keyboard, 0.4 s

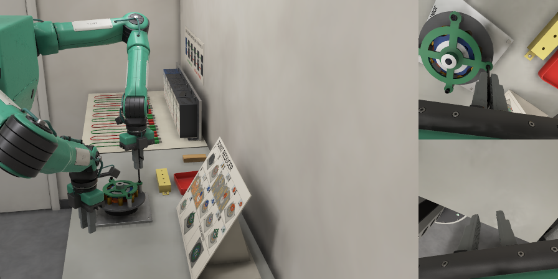R -333 722 1157, -1 100 0, 74 1 -67, 26. L -238 688 1496, 0 100 0, 80 0 59, 5. Base. Camera 843, 0 37 93, 100 -1 0

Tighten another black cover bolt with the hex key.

L> a1 s2 q50 x4
